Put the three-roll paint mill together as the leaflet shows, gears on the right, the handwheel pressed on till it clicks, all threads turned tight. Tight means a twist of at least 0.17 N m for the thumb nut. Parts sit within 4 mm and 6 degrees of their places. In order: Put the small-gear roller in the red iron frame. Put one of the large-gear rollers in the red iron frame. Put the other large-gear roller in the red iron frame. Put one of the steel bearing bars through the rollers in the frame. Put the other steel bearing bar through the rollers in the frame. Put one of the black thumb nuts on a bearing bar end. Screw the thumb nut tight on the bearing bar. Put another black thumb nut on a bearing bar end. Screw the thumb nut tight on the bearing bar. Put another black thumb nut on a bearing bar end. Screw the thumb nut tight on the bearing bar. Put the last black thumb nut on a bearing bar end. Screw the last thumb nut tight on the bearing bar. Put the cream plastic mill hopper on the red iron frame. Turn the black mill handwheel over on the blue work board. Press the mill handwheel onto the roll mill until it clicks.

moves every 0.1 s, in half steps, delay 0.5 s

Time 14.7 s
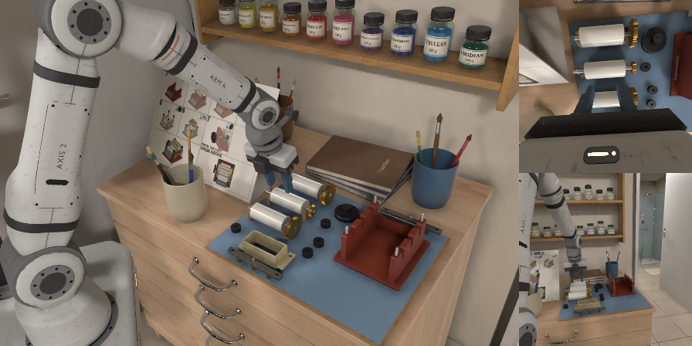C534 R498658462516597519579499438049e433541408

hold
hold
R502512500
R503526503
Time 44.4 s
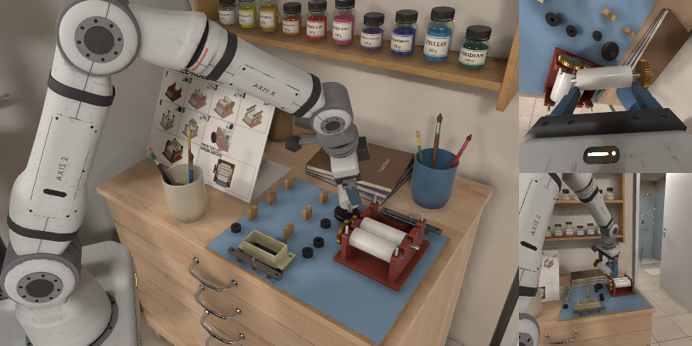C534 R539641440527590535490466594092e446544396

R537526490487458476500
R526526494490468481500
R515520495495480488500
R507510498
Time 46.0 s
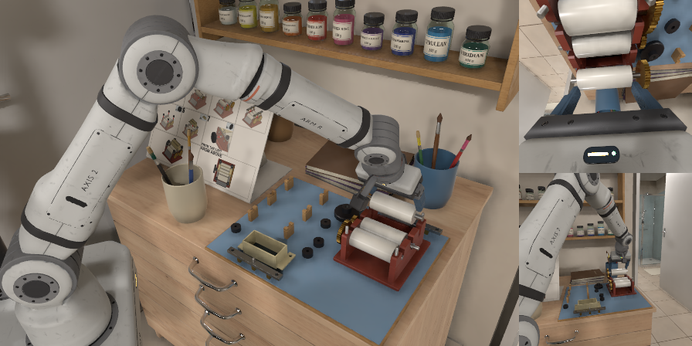C534 R558651437532586540421500562092e461554396

R498508500
R498508500
R500508500
R500508500
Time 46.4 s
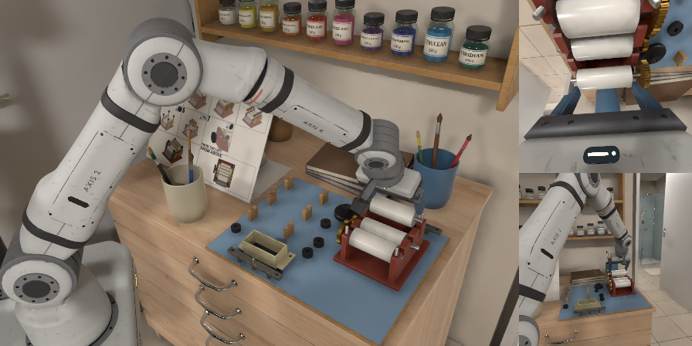C534 R558653437532586540421500562092e462555396

R498506500
R499506498
R499508498
R498508500
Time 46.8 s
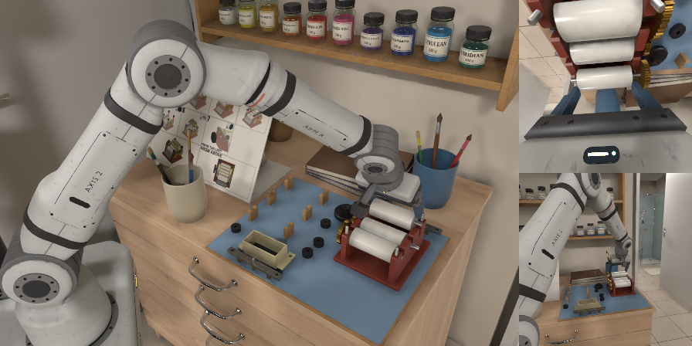C534 R558656437532586540421500562092e463556396

R500506500
R500508500
R500508500
R498508500
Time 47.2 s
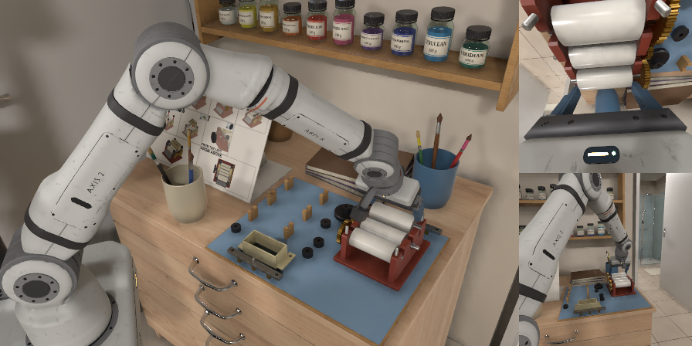C534 R558658437532586540421500561092e464557396

R498504500
hold
hold
R500498500500500500500
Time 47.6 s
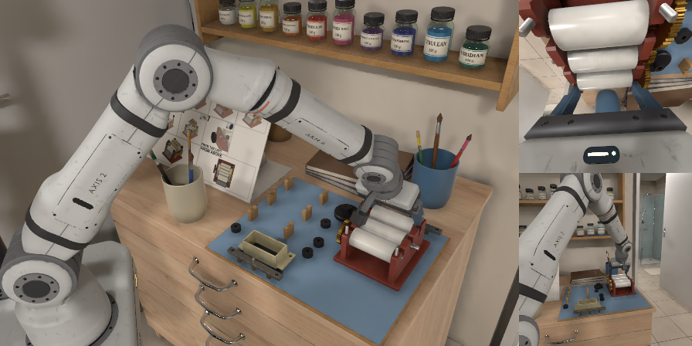C534 R559661437532586540421500561092e465558396

hold
hold
hold
R500500500500500500510
R500500500500500500507
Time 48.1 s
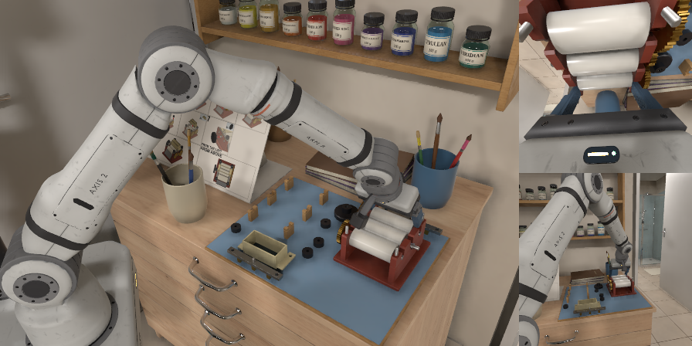C534 R558661437532586541421500562092e466558396

hold
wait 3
R497492497
R490484491498502500500
R477472486499508504500
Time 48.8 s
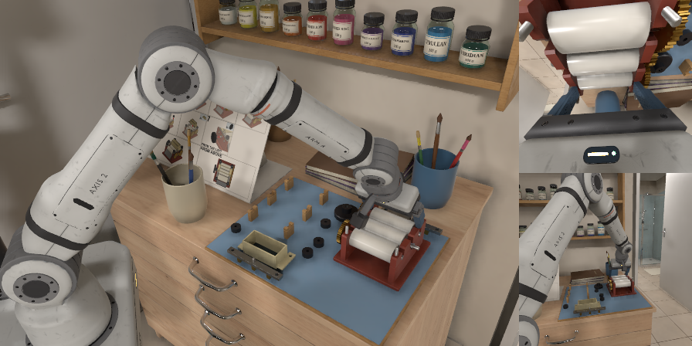C534 R558661437532586541421500561099e466558396

R461462482500514508460
R441462482499526512460
R420468483498540518460
R403480485497552522460
R394492487496560524460
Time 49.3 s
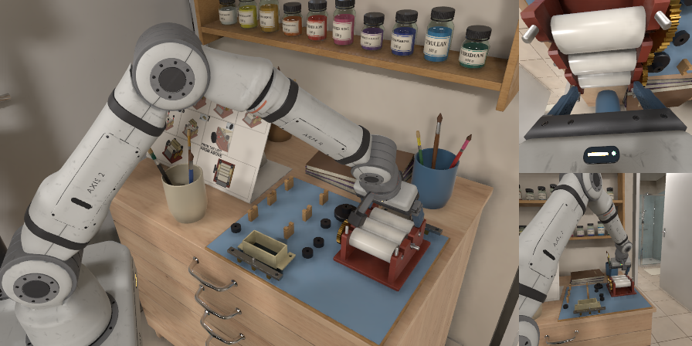C534 R556658436532586539423499564099e463555396

R388502486494564523460
R386508485493566521460
R388512486494568517468
R388516487495568513500
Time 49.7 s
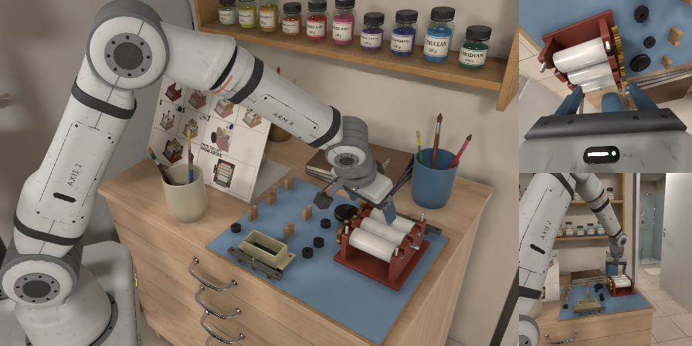C534 R540652431531591529444492583074e448545395

R388522487493566511500
R390526486492566508500
R398532486491562504500
R408536488491556502500
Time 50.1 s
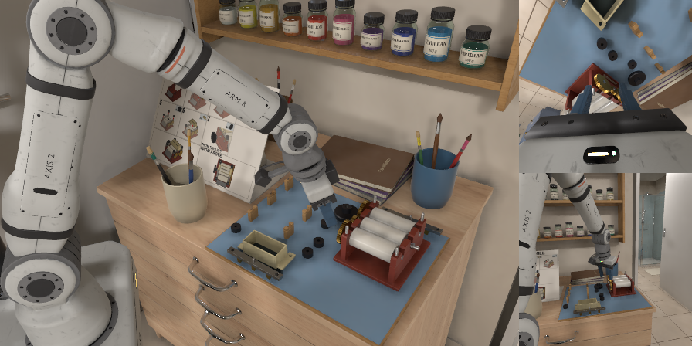C534 R516653428527596511492491599038e433538395

R424534490494546501500
R446528493496534499500
R470516497498518500500
R490506500500506502500
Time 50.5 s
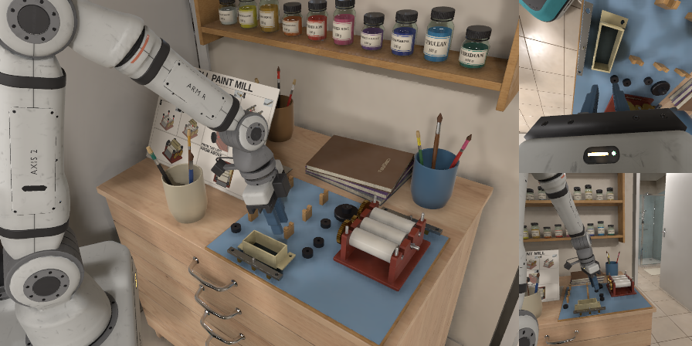C534 R495657425524597495534496594024e424536395

hold
hold
R503510497
R506524493502502500500
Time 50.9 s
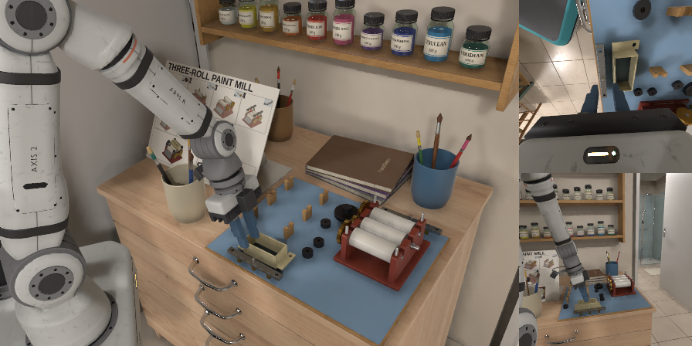C534 R480664422521596484561500579024e421535397

R509534490
R511536490
R508536492
R508532494
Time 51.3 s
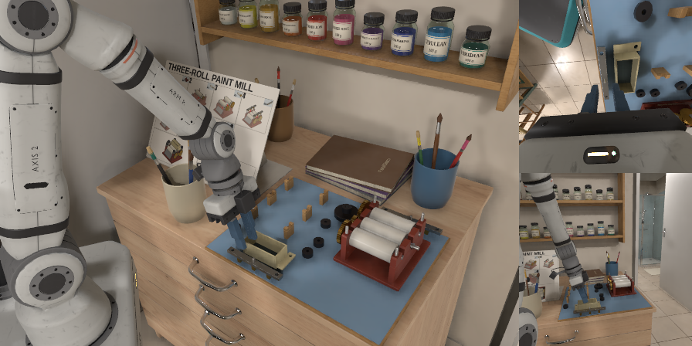C534 R480665422521596483562500579024e421535398

R505524495
R503516497
R500508498
hold
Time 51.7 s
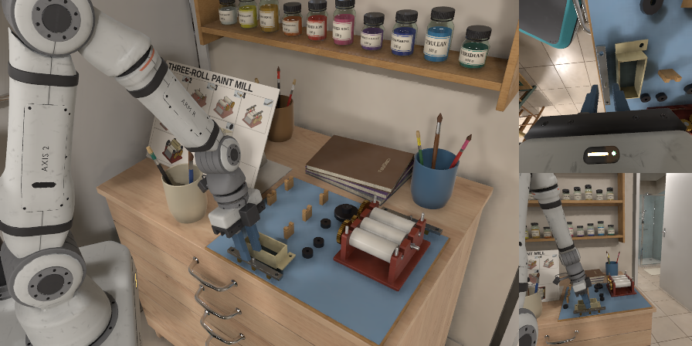C534 R482673420520597484562500578024e429538402

hold
R500500500500500500476
hold
hold
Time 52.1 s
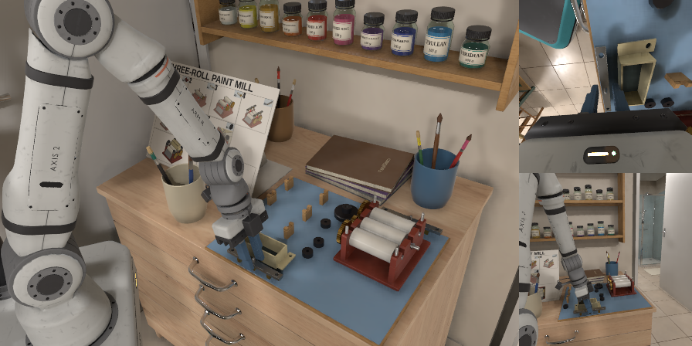C534 R483677419520597484562500578024e432540403

hold
hold
hold
R500490500
R500478500
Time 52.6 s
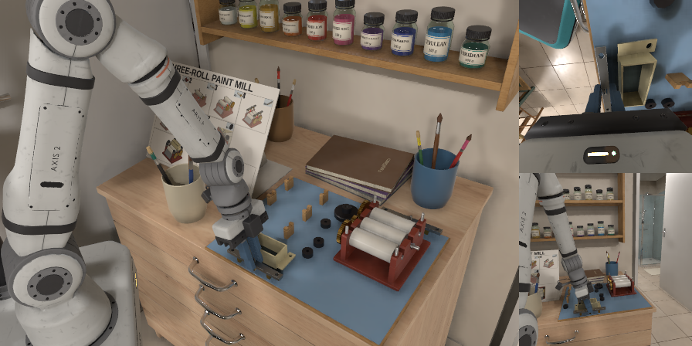C534 R483677419520597484562500578013e432540403

R502460500
R504444501500498500500
R508426502500494500500
R516412504501488502500
R529402507501478504500
R541400510501468506500
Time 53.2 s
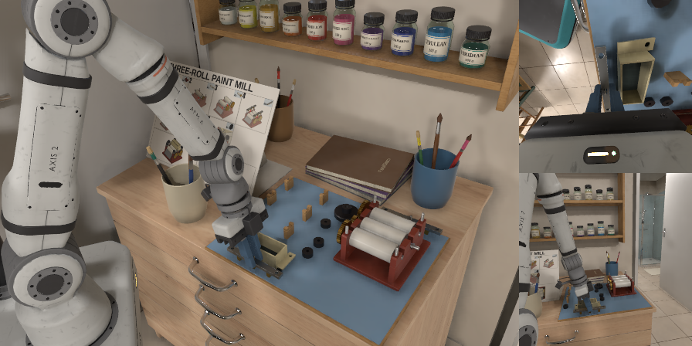C534 R483674419520597484562500578013e429538401

R554402515501458506500
R566408518501450504500
R578420519501442504500
R586432521501434504500
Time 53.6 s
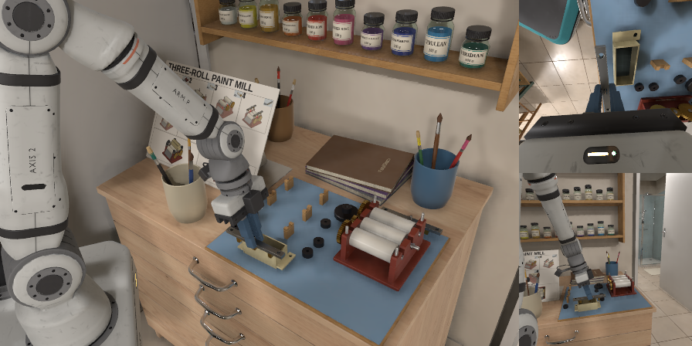C534 R485657420520597486557500582013e417534393

R595452525501426502500
R599474526502422499500
R599502526505424497500
R595526525503426495500
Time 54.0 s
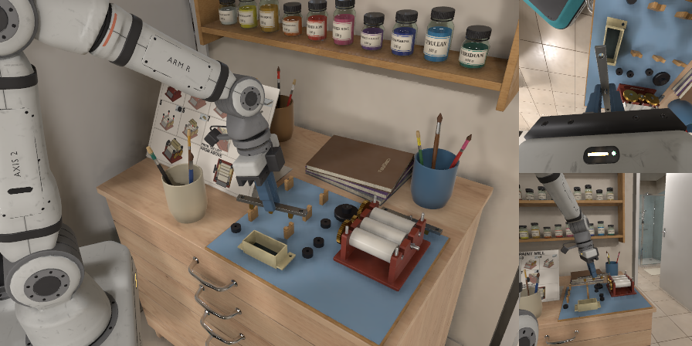C534 R496639423519598493531501595013e415533390

R587552523504432493500
R575572520504442493500
R556582514502456492500
R539582509502468492500
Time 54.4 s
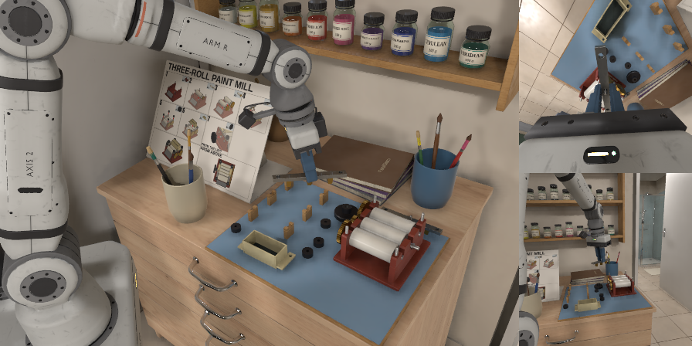C534 R516628429518598504478500598013e426536393

R521566507501480494500
R510546502500490498500
R502522500
hold
